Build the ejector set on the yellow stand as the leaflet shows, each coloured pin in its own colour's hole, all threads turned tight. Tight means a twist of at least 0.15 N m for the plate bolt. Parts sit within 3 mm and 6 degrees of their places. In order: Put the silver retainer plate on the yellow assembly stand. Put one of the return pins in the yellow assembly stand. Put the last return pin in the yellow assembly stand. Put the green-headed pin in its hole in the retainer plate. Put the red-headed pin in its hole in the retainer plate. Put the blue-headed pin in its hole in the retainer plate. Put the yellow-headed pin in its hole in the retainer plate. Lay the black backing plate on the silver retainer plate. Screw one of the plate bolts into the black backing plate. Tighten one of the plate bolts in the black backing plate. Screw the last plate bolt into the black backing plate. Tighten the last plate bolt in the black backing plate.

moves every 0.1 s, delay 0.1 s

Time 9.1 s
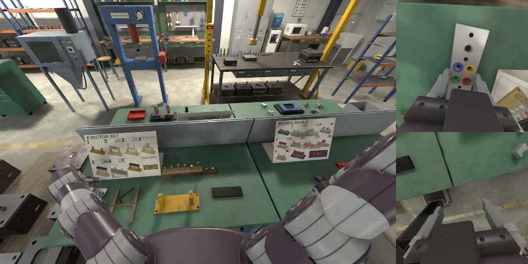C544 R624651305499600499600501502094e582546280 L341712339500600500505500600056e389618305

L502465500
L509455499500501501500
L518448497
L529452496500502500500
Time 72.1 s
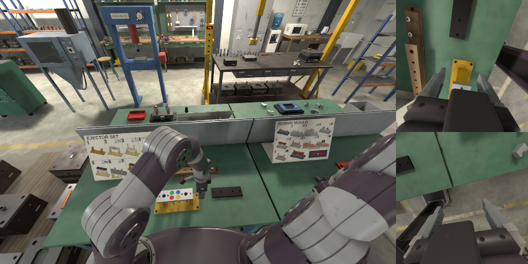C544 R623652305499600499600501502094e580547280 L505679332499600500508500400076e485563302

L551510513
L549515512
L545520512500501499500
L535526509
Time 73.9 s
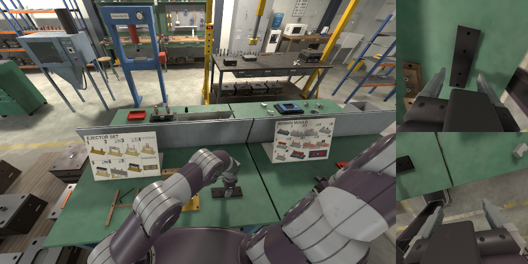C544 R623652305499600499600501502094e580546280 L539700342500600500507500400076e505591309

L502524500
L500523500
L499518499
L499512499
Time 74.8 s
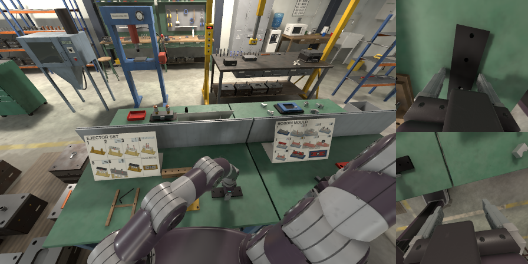C544 R623652305499600499600501502094e580546280 L540713343500600500506500400076e507603310

L499499499500500500460
L499499499500500500460
L499499499500500500460
L499499499500500499490
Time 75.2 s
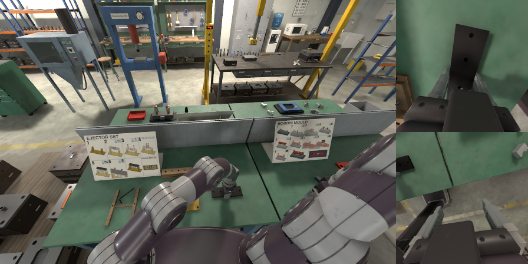C544 R623652305499600499600501502094e580546280 L540713343500600500506500400056e507603310

L499497499500500499490
L499493499500500500490
L499482499
L501468500
L500457500
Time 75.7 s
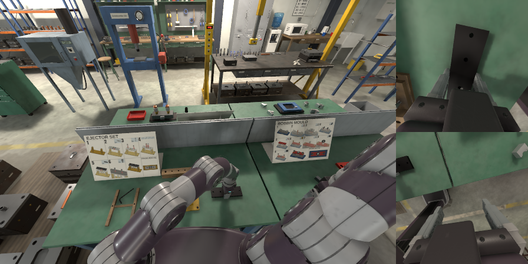C544 R623652305499600499600501502094e579546280 L540711342499600500506500400056e507601310

L498447499
L493445499
L486447499
L476455499
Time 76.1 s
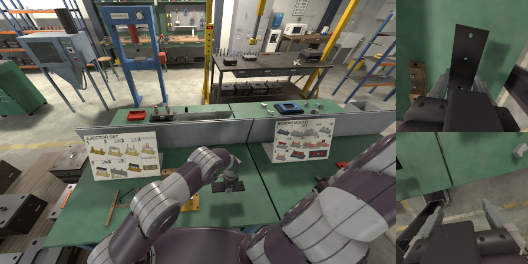C544 R623652305499600499600501502094e580546280 L539692342500600501506501400056e504585307

L466462499
L457473498500499500500
L451481498
L449487498
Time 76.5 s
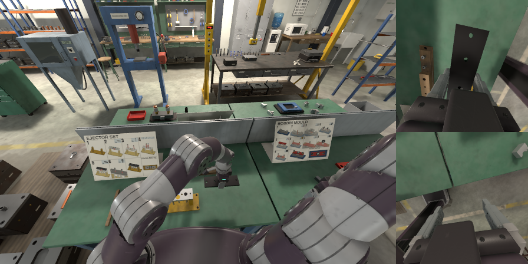C544 R623652305499600499600501502094e580546280 L526678342500600500506500400056e494570305

L448490498500499500500
L447491498
L447491498500499501500
L447491498
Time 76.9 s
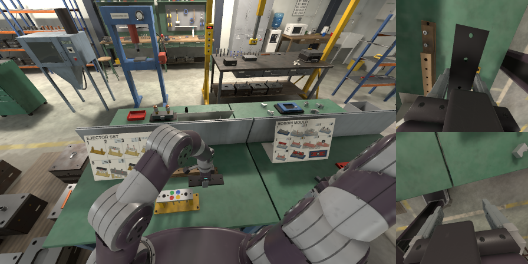C544 R623652305499600499600501502094e580546280 L505675341501600500507500400056e482562304

L447492497
L446492497500499500500
L447492498
L451494498
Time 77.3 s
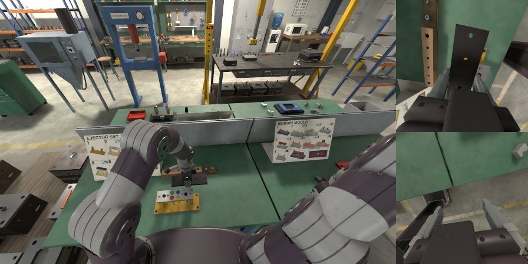C544 R623652305499600499600501502094e580547280 L483673340501600500508500400056e470557304

L459499498500499501500
L471503498
L484504499
L493502499
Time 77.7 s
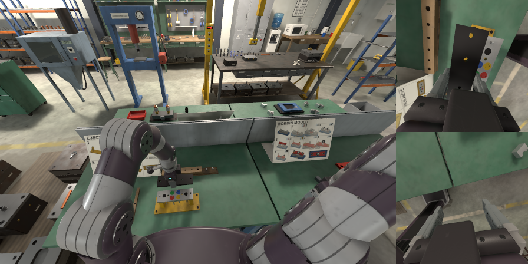C544 R623652305499600499600501502094e581547280 L467673339500600499509499400056e461556304

L498499499501500500500
hold
hold
hold
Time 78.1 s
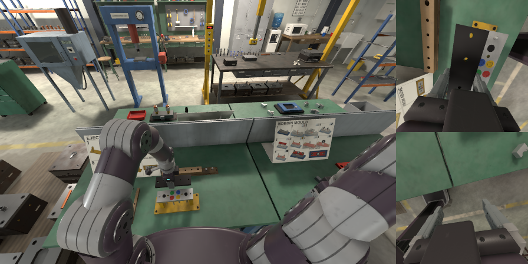C544 R623652305499600499600501502094e580547280 L465675339500600500509500400056e460557305

L499497499
hold
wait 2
L500496494
L501496487500500499500
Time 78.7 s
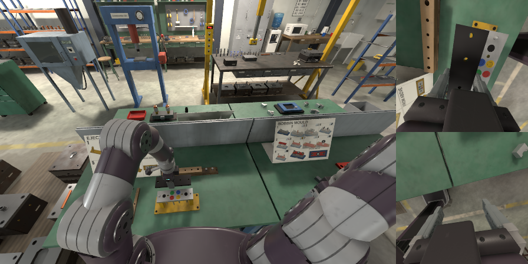C544 R623652305499600499600501502094e581547280 L465675339500600500509500400056e460557305

L503496476
L505498468
L505502470
L503507477
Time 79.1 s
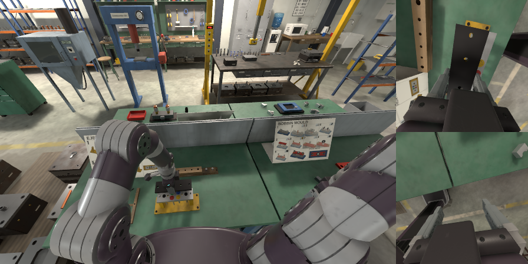C544 R623652305499600499600501502094e581547280 L467675331500600500509500400056e461555301

L501509487
L500508495
L499506499500500499500
L499503499
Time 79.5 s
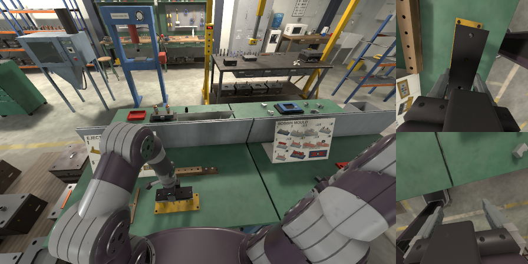C544 R623652305499600499600501502094e580547280 L468680325500600500509500400056e463557302

L498501499
hold
hold
hold
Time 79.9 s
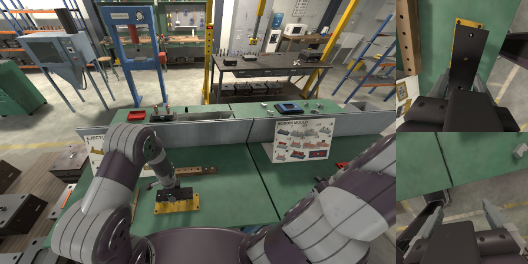C544 R623652305499600499600501502094e580547280 L468682325502600500509500400056e462558303

L498499499
L498501499
L499501499
hold
